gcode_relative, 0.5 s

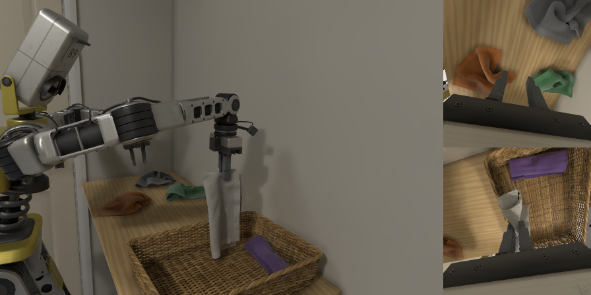R 558 -272 271, 1 0 -100, 8 -100 0, 8. L 415 320 171, 14 0 -99, 99 7 14, 37. Base. Camera 181 -1028 532, 43 88 -21, 90 -43 4

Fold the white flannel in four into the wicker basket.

T1 G91 G1 X0.0 Y0.0 Z0.0 A0.0 B0.0 C0.0 S5.0
